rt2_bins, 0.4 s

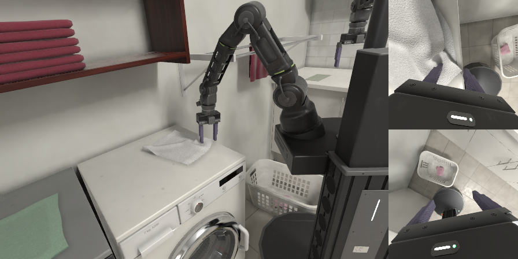R 433 -197 1143, 0 0 -100, 0 -100 0, 110. L 188 538 868, -3 7 -100, 42 -90 -8, 62. Camera -745 458 1377, 89 14 -43, 11 -99 -10

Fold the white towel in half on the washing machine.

0 128 128 128 128 128 128 0 128 128 127 128 128 128 135
